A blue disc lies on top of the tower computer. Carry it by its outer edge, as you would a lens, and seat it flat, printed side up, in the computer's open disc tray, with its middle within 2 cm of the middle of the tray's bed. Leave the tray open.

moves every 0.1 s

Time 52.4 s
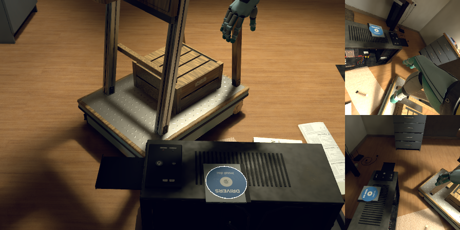C540 R566650537500600500427500431096t515488623i521606624m504606625r487607622l472604602e502555544

R500499501
R499500495500499500500
R498502487500497500500
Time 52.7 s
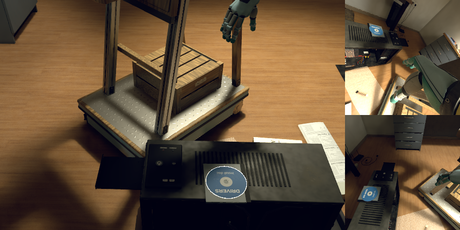C540 R566650537500600500427500431096t515488623i521606624m504606625r487607622l472604602e502555544

R496505474499493500500
R494508462499490500500
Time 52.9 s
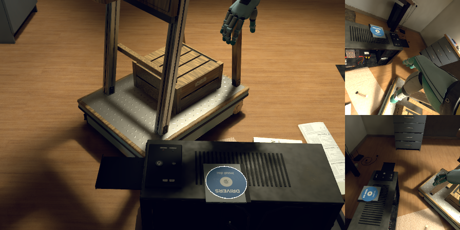C540 R566651533500600500429500429096t515488623i521606624m504606625r487607622l472604602e500555543

R492511451499486500500
R491514442499483500500
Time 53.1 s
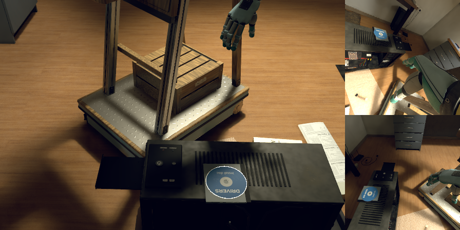C540 R565652526500600500434500425096t515488623i521606624m504606625r487607622l472604602e498556540

R490516437499480500500
R490517434499478500500
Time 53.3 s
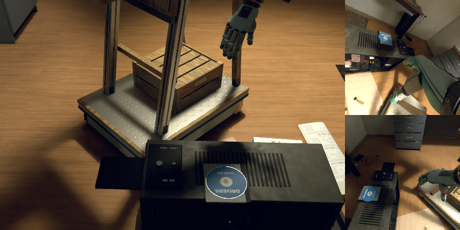C540 R563655516500600499443499418096t515488623i521606624m504606625r487607622l472604602e494557537

R490517434498477500500
R490517434498476500500
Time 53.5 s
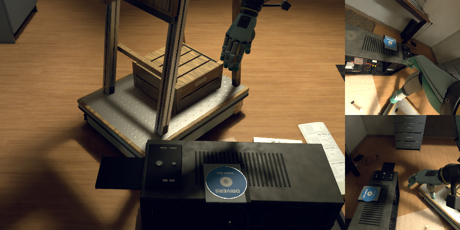C540 R562658505500600499454499411096t515488623i521606624m504606625r487607622l472604602e490558533

R490518434498476499500
R490519434498475499500
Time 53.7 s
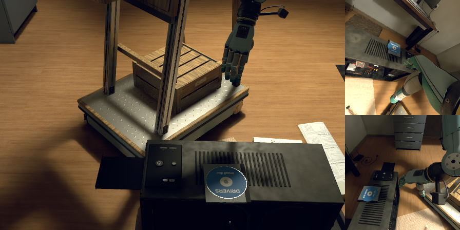C540 R560661494500600498466498406096t515488623i521606624m504606625r487607622l472604602e486560529

R490520435498475499500
R490521435498474500500
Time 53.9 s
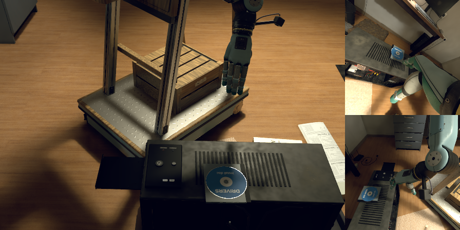C540 R559664486500600498476498403096t515488623i521606624m504606625r487607622l472604602e481563526

R490522435498474500500
R490524435498474500500
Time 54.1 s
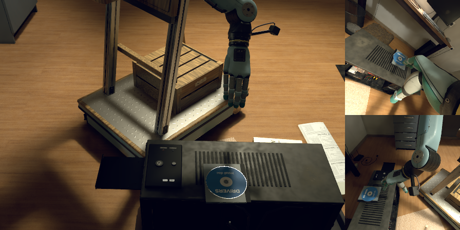C540 R557668473500600497494497400096t515488623i521606624m504606625r487607622l472604602e477566522

R489525436498475499500
R490527437498476499500
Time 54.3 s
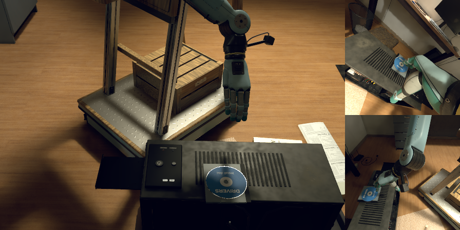C540 R555672463500600497508497400096t515488623i521606624m504606625r487607622l472604602e473571519

R490529438498476499500
R491531439498477499500
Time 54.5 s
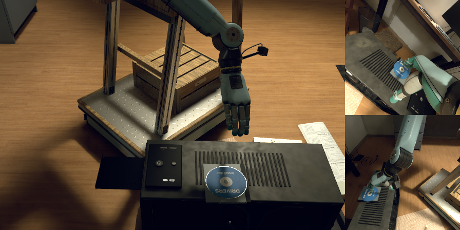C540 R554677453501600496521496402096t515488623i521606624m504606625r487607622l472604602e470577515

R490534440498478499500
R491537443498479499500
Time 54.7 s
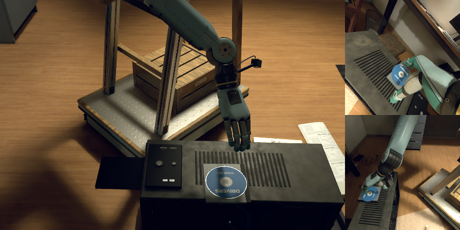C540 R552682443501600496533496406096t515488623i521606624m504606625r487607622l472604602e468584512

R492538448498482499500
R494538456498484499500
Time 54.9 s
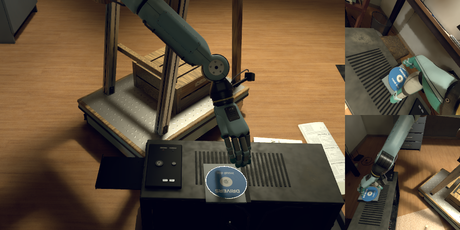C540 R551687436502600496541495409096t515488623i521606624m504606625r487607622l472604602e467594510

R495534466499489499500
R496528476
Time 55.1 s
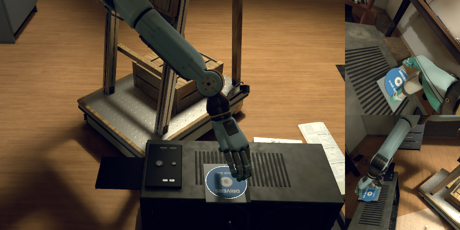C540 R550695428502600495551495414096t515488623i521606624m504606625r487607622l472604602e467604509

R497519486
R499510493
